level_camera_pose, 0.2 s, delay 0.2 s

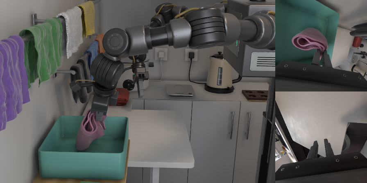R 24 550 1706, 10 82 -56, -15 57 81, 22. L -114 427 1108, -16 85 50, 12 -49 87, 9. Base. Camera 645, 0 30 95, 100 -1 0
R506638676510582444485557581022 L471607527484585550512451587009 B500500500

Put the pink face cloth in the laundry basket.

R506637677 L474614521490585551509450586004
